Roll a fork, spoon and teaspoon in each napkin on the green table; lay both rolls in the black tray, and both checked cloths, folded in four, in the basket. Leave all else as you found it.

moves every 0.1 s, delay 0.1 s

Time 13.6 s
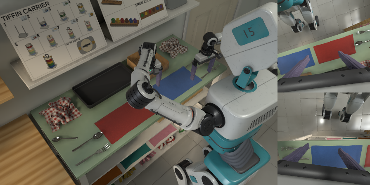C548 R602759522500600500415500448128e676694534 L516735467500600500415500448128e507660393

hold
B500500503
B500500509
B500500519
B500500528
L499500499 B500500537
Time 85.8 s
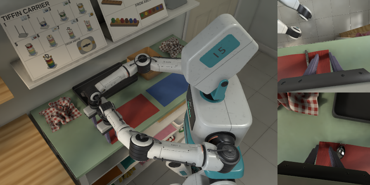C548 R450788450503600503576496565044e511707489 L470788426503600503424504435044e507700363

hold
hold
hold
R500501500 L500501499
R500503500 L500502499
R500504500 L500504500
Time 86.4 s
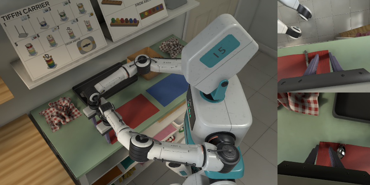C548 R450788451503600503576495565044e510707487 L470788425503600503424504435044e507700362

R500504500 L500504500
R500504500 L500504500
L500504500500500499500
hold
R500503500
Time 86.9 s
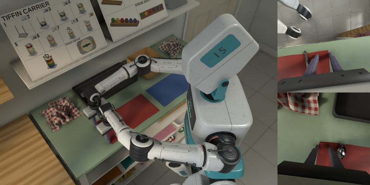C548 R450789451503600503576496565044e511707487 L470789425503600503424504435044e507701363

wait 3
R501503500500500500493 L500503501500500500495
R501502501 L501503502
R502502502500500499490 L502503502501501499491
R503502502 L503503502
R503502503501500499495 L503503503501500499490
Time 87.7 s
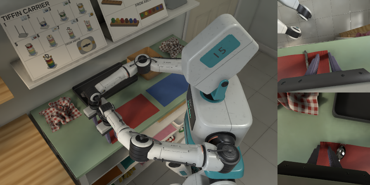C548 R450789451503600503576496565034e511707488 L470789426503600503424504435035e507701363

R503503503 L504503503
R502503503501500499495 L504503503501500499497
R503503503 L504503503
R503503503501500499496 L504503503501500498495
R503503504 L504503503
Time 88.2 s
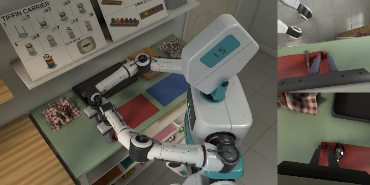C548 R452789451503600503576495565021e511707490 L471789427503600504424505435021e507701363

L503503503
R502503503501500499500
hold
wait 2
R501504501500500499494 L502504502500500499494
R501504502 L503504502
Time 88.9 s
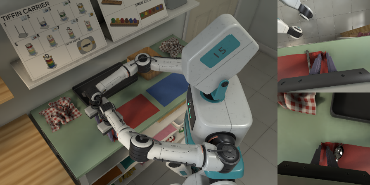C548 R452789452504600504576495565021e511707490 L472789427504600504424506435021e507701363

R501504502500500500490 L503503502500501500490
R502504502 L504503503
R501504502500500500494 L503504502500500499494
R501504502500500500500
L503503502
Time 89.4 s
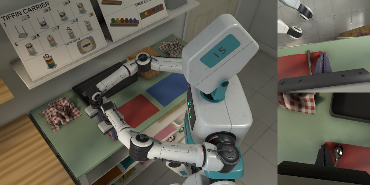C548 R453789452504600503576495565003e511707491 L472789428504600503424505435003e507701363

R501504502500500501500
L503504502500500500500
hold
L502503501
hold
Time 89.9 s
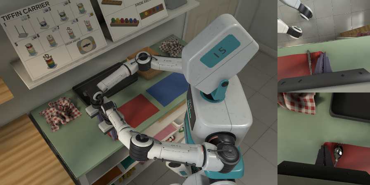C548 R453789452502600503576497565003e511706493 L473789428503600503424504435003e507701363

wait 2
R500502501 L502501501
R500500501499500500500 L502499501499500500500
R501496501499500501500 L502495501498500501500
R501491502499501502500 L502490502498500502500
R501488501498500502500 L502488502498500503500
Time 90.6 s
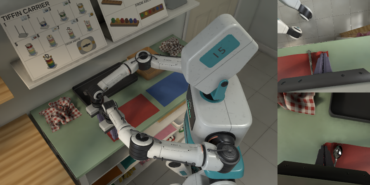C548 R453788453501600501576498565003e512706494 L473787428502600501424503435002e507700364

R501488501497500502500 L502488502497500503500
R502489502497500503500 L503489502497500503500
R503490503498500503500 L503489503497500503500
R504490504497500503500 L504490504497500503500
R504490504497500503500 L505491504497500504500
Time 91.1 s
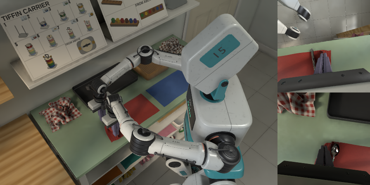C548 R454781454496600497576505565003e514702502 L475781429496600496424495435002e508695366

R505492505497500503500 L506492505497500504500
R506493505497500504500 L506493505497500504500
R506493505496500504500 L506494506497500503500
R506493505496500503500 L507494506497500503500
R504495504498500502500 L505495504498500502500
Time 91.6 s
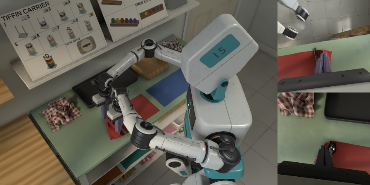C548 R457777457489599490575515564003e519700512 L478777432489599491425486435002e509690370

R502497502499500501500 L503497502498500501500
R501499500 L501499501499500501500
hold
hold
hold
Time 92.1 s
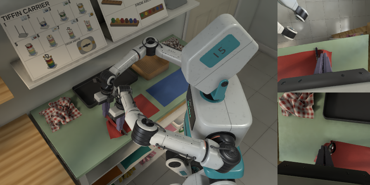C548 R458776457487599489575517564003e521699516 L479776433487598489425482436002e510689372

hold
R500500500500500501500
hold
Le498508497
Le495520493
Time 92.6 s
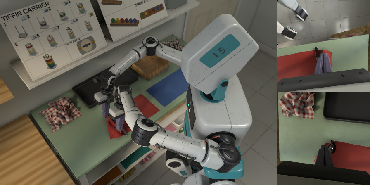C548 R458776457487598489575517564003e521699516 L479776433487598489425482436002e510689372

Le494527492
R500500500 L500500500e495530495
Le497529495
Re500501500 Le499529497
R501500501 L501500501e500523500
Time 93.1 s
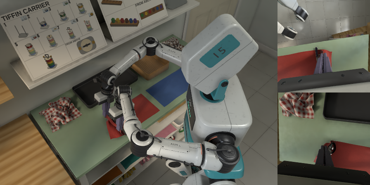C548 R458776457487598489575517564003e521699516 L479776433487599489425483436002e508702369

R502500502499500501500 L502500502499500501500
R503500503498500502500 L504500504498500503500
R505499504498500502500 L506499506496500504500
R507499505497500503500 L508500507496500505500
R508500506496500504500 L508501507496500505500
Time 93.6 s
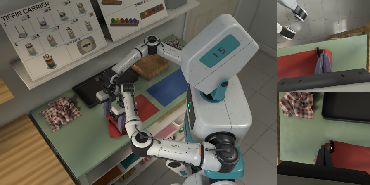C548 R460775459484598486574521564003e523700520 L481775435483597485426477436002e508708371

R508501507496500504500 L508503507497500504500
R507502506497500503500 L508504507497500503500
R507504506497500503500 L508506506497500503500
R507505506497500504500 L508507507497500503500
R507505506497500504500 L507507507497500503500
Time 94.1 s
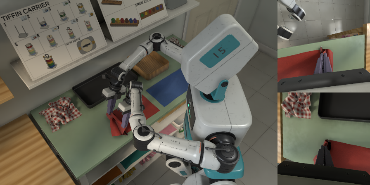C548 R464777462477595480572531562003e531701529 L486778439476595479428468438002e510708378

R507506505497500503500 L507508506497500503500
R506506505497500503500 L506509505498500503500
R505506505497500503500 L505509505498500503500
R504505504497500503500 L504506504498500502500
R503504502 L502503501
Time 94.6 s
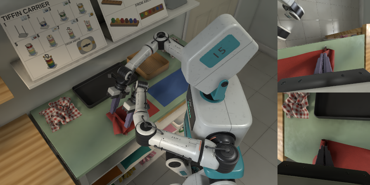C548 R467780465470592475570539560003e538704535 L489782442470592474430461440002e512710384

R502503501
R501501500500500500500
hold
hold
hold
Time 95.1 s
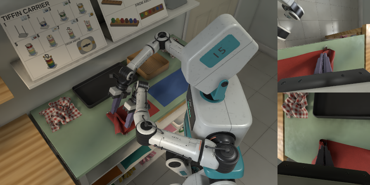C548 R468781465469591474570540559003e540705537 L489782442470592474431460440002e513710385

hold
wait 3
R501502501 L501501501502500499500
R502504503501500499500 L502503502503500497500
R504506505502500497500 L503506503505500494500
R506507505503500497500 L504507503507500492500
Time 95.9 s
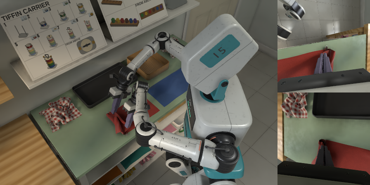C548 R469781466470592474570540560003e540705537 L490783443472593476430463439002e512711384

R505507504503500497500 L504506502506500493500
R504505503502500498500 L502504502504501495500
R502503502501500499500 L501502502502500497500
L500500500501500499500
L500500500
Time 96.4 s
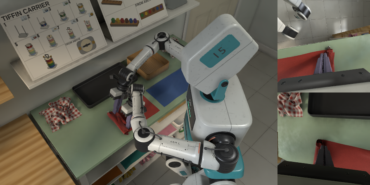C548 R471784468474594478571534561003e539705536 L491786444482597485426477437002e511714380

hold
hold
hold
hold
hold
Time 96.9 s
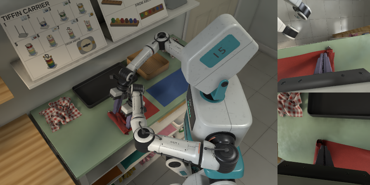C548 R471784468474594478571534561003e539705536 L491786444482597485426477437002e511714379

hold
hold
hold
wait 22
R501501501500500500506 L501500501500500500507
R502501502500500500515 L502500501500500500514
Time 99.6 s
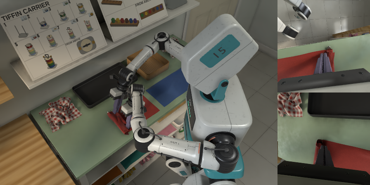C548 R471784468474594478571534561003e539705536 L491786444482597485426477437002e511714379

R502500502 L502499501
R502500502 L502499501
hold
L500500501
hold
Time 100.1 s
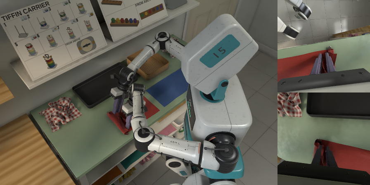C548 R472784469474594478571534561018e540705537 L492785444482597485426477437016e511714380

hold
hold
R500497500 L501498500501500499500
R501493501500500500503 L501494500501500499503
R503489502 L501489501502500498500
R504485504501500499511e503491502 L501486502503500498507e498498497
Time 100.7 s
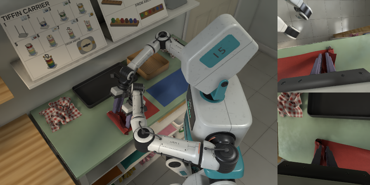C548 R472782469474594478571534561018e540705538 L492784445483598486426479437016e511713379

R505482504503500497500e499488499 L500484501505500499500e496493489
R507480503505500494513e495487495 L498484500507501501507e495491482
R508478502507500491500 L495484498510501504500e493491474
R508477503509500489513 L493484498512501506507e494497468
R509476503510500488500 L492484498513501507500e495499467
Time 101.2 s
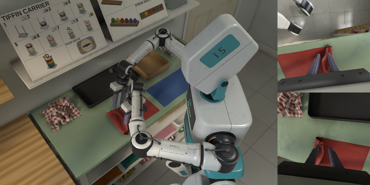C548 R476771471484598486574521563052e539698536 L491775445481598500425485435037e508709371

R509478503510500489505 L493486498512501507500e496498470
R508484503508500491500e488491485 L494490498509501506500
R505487502505500494500 L496492499506500504500
L499496499
L500501499501500500503
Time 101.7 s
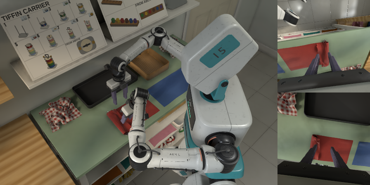C548 R480761472500600500576500565060e531691528 L488768444471594517426489434037e507708357

R500501500
hold
hold
hold
hold
hold
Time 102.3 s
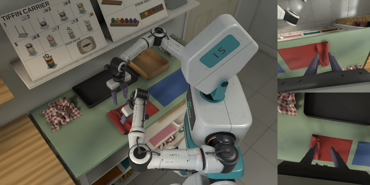C548 R480762472500600500576500565060e531691527 L488769444471594518426489434040e507708356

L501500501
L502502502501500499500
L505505505503499497500
L509508509506498494500e500505497
L513510513509497492500e500504495
L517511515511496490500e501507493
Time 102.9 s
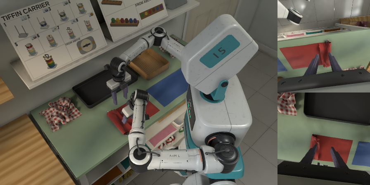C548 R480762472500600500576500565060e531691527 L490771446475594522427496432040e507710356

L522512518513495488500e501509492
L525512521515493486500e501509490
L527511523517491482500e501510490
L529507524518489480500e502510487
L530503525519488477500e503514487
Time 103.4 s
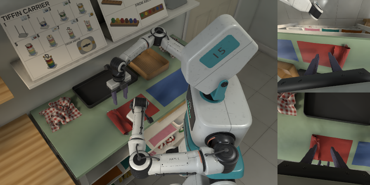C548 R480762472500600500576500565060e531691527 L502777456494590544439532427040e507714352

L529498525520486475500e504515485
L526493524521484473500e504514485
L521488521521482471500e505515484
L514484518520481469500e506516484
L507481515520479468500e507515484
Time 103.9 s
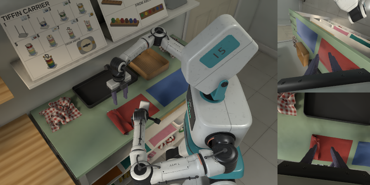C548 R480762472500600500576500565060e531691527 L517775469515564575487577437040e509722344

L499480511520478468500e508516483
R500500500 L490480505520478468500e508515484
L481482499519477468500e509514484
L475486493518476469500
L472489487517476470500e510514485
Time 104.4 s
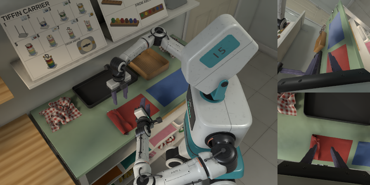C548 R480762472500600500576500565060e531691527 L514765474505524597557579478040e513729336

L467494481516477472500e509511487
L465499476515477475500e509510487
L466505472514478477500e509510488
L469507470513479479500e508509490
L472510469511481482500e508508491
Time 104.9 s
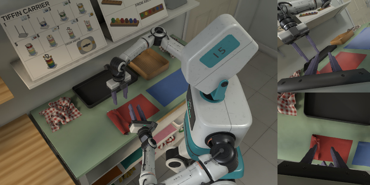C548 R479762472500600500576500565060e531691527 L497763462468502595588538529040e518735328

L475511469510483485500e507506492
L480511471508485488500e506505493
L485510476506487490500e505505495
L488508480505490492500e504504496
L492506486504493495500e502502498
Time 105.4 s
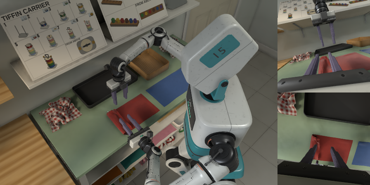C548 R480762472500600500576500565060e531691527 L484769446440500580580506560040e522739324

L496503492502496498500
L499501498
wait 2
L500500500
hold
L500503500
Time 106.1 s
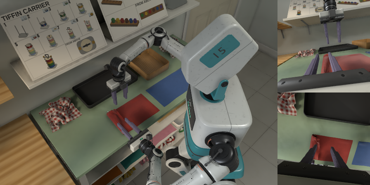C548 R480762472500600500576500565060e531691527 L482771442435500576576500565040e522739323

L499505501
L500506501
L500505500500500499505
L500506500
L499506500
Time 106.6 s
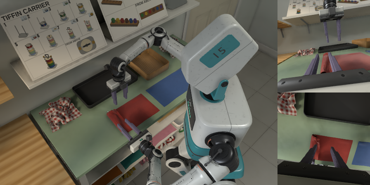C548 R480762472500600500576500565060e531691527 L482773442435500576576500565040e523741323

L499505501
L499505501
L499506500
L500506500
L500506500
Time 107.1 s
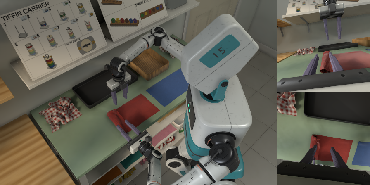C548 R480762472500600500576500565060e531691527 L482776443435500576576500565045e523742324

L500506500
L499506500
L499505501
L500505501
L500505500
